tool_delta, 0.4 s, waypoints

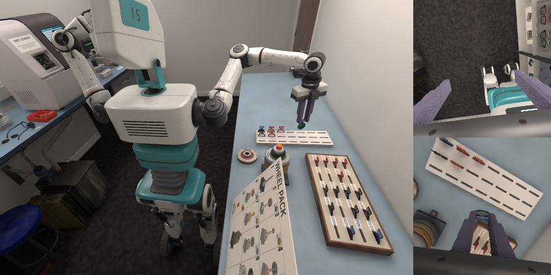R 386 523 725, 4 100 0, 98 -4 18, 25. L -349 267 991, 0 100 0, 98 0 -20, 128. Base. Camera 700, -7 62 78, 99 11 0

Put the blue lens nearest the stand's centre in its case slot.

R359471484499499452475 L500500500 B500500500
